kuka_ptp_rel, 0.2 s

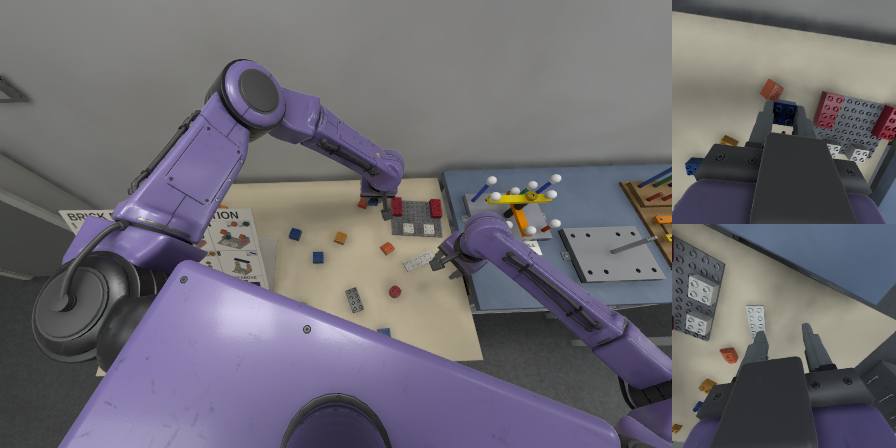R joints 38 53 114 116 -92 -103 125, 400 -191 81, 0 0 -100, -56 -83 0, 50. L joints 98 5 43 81 -75 -55 111, 542 57 74, 23 8 -97, 32 -95 -1, 30. Torso joints 824. Base. Head 20 64. Camera 108 21 758, 41 15 -90, 34 -94 0

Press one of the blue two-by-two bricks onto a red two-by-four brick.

R: PTP_REL {A1 0.01, A2 0.01, A3 0.02, A4 0.01, A5 0.05, A6 -0.03, A7 0.00}
L: PTP_REL {A1 -4.39, A2 -5.29, A3 3.04, A4 -11.04, A5 4.05, A6 -4.01, A7 -4.49}
L: GRIP(1.4)
